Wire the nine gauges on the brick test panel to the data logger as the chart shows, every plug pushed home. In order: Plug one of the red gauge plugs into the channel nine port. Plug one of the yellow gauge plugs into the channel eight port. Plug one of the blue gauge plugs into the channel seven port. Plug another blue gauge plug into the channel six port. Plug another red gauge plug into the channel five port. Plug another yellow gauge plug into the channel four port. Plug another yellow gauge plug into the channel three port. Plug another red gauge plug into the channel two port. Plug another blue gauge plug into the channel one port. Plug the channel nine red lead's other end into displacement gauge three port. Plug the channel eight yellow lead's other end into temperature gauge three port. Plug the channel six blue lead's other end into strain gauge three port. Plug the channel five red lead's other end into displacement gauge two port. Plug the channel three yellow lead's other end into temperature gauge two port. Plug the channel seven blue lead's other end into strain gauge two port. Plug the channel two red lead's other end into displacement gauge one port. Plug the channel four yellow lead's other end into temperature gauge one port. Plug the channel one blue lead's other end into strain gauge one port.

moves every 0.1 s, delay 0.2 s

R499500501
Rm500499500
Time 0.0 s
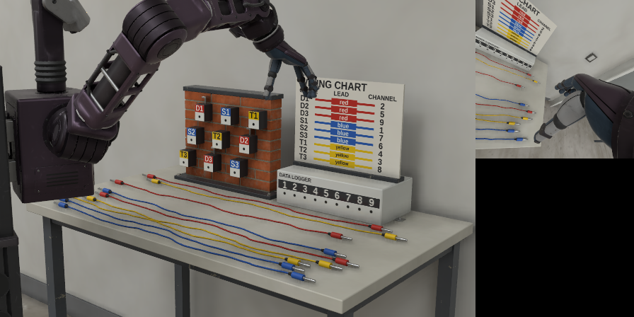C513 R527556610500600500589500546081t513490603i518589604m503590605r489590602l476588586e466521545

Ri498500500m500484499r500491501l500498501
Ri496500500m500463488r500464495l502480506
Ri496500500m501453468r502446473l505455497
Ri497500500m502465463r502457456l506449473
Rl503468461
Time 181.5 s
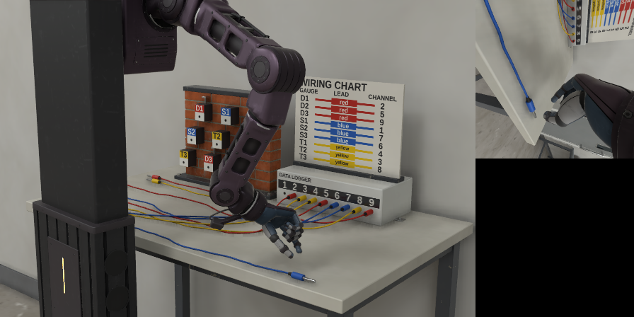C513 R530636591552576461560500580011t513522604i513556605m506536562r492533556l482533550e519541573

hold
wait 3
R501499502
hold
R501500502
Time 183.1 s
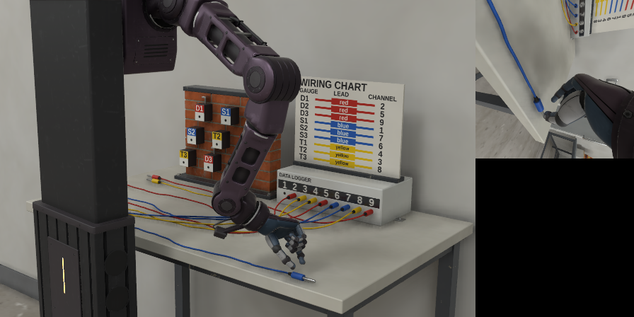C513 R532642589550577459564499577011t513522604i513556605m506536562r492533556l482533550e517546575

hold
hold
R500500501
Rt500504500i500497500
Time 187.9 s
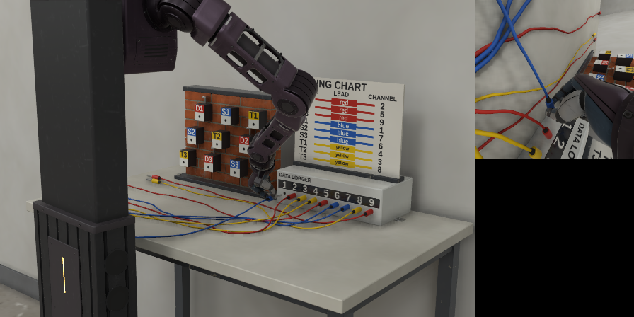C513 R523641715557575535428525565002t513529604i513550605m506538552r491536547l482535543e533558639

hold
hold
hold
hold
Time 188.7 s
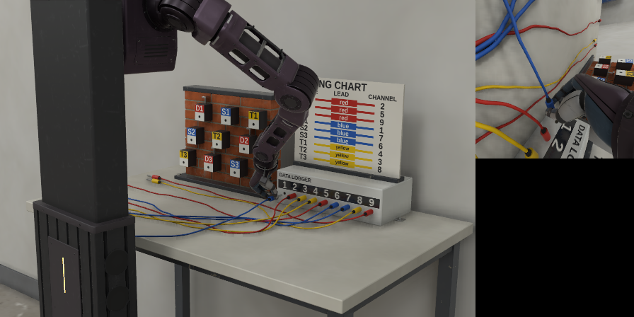C513 R523641716555575537425526561002t513529604i513550605m506538552r491536547l482535543e533557641

hold
R501499502
R502498504499501500500
R503497505499502500500
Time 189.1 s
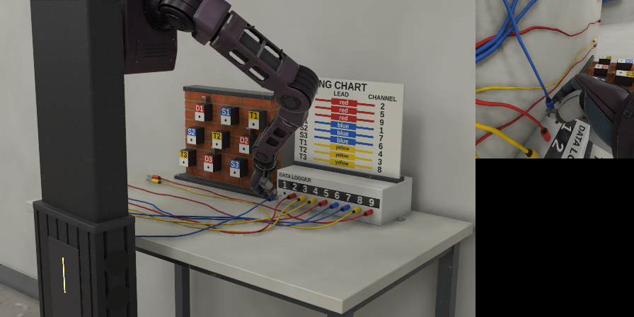C513 R523641716555575537425526561002t513529604i513550605m506538552r491536547l482535543e533557640

R503498506
R503499505500501500500
R503499505
R503500505
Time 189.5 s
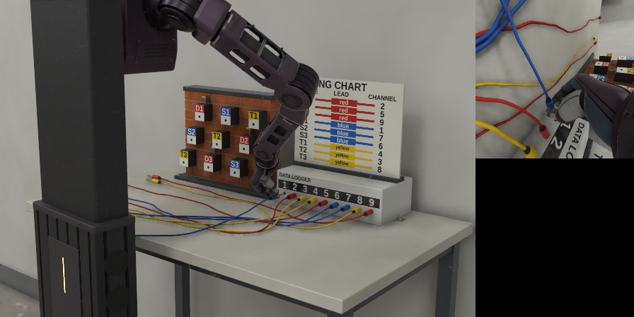C513 R525641717556575535426526562002t513529604i513550605m506538552r491536547l482535543e534556642

R503500505
R502500505
R501499503
hold
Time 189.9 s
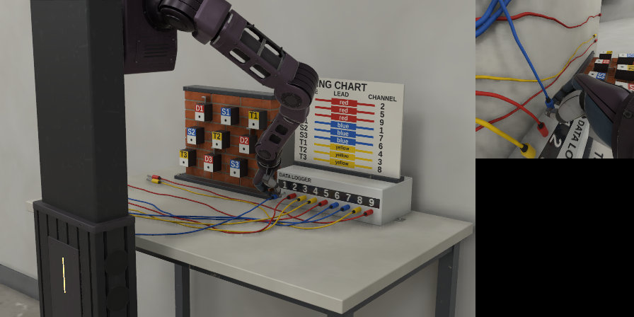C513 R526641719556575535426526562002t513529604i513550605m506538552r491536547l482535543e533555644

hold
R502500502
R504500504t502520491i503481492m500500501
R505500505t503525489i504477490
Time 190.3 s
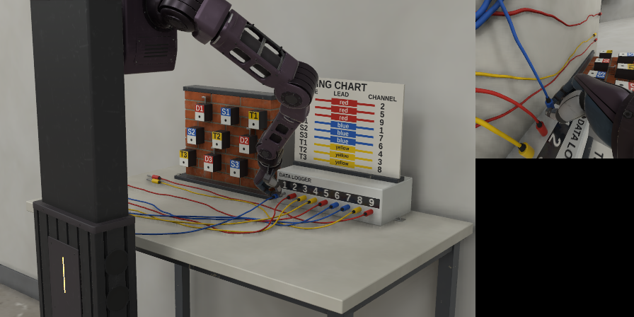C513 R527641720556575535426526562002t513529604i513550605m506538552r491536547l482535543e533555645

R504499506i502476488
R504500506i497476487
R506500508t504523489
Ri504476489m500500499
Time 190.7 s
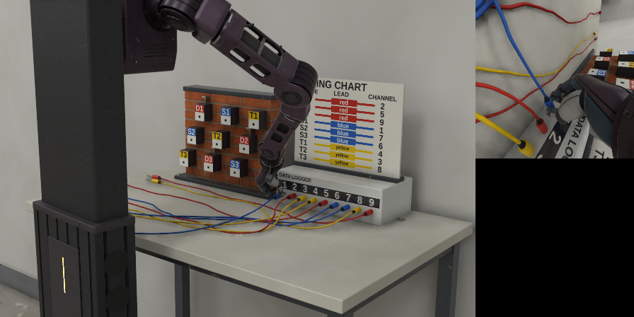C513 R528641721556575535426526562001t512531604i517550605m506538553r491536547l482535543e533555646

hold
hold
hold
hold
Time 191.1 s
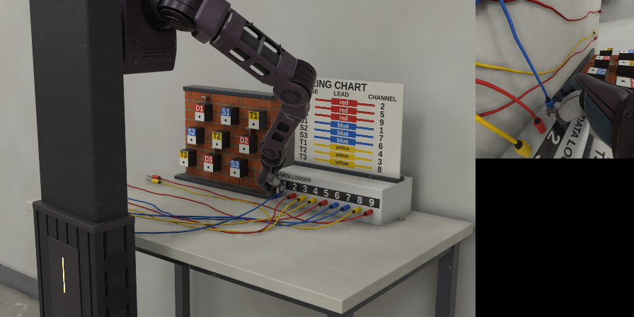C513 R529641722555576535426526562001t513530604i514550605m506538553r491536547l482535543e533554648

R500500501t502513495i501487495
R498500499t499500500i500499500
Rt500498500i500502500
R499500499t501497500i501504500
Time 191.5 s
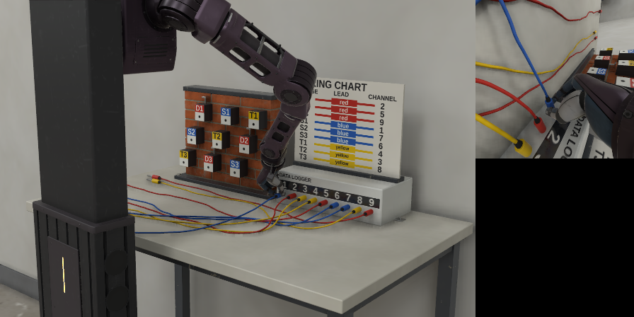C513 R529641722556575535426526562001t513530604i514551605m506538552r491536547l482535543e533554648

hold
R498500499
R494500496t500498500i499500500m500500502r500500501l500500501
R490500492501499499500t500498500m500499505r501498503l500499503
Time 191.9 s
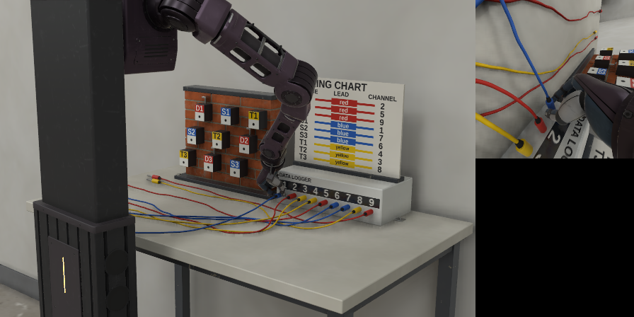C513 R529641722556575535426526562006t513527604i514554605m506538552r491536547l482535543e533555647

R488500489m500499507r500499505
R489500489501499499500t500498501i499500500m500499506r500499503l501499504
R492500493501499499500m499500504r500500502
Rr500500502l500500502
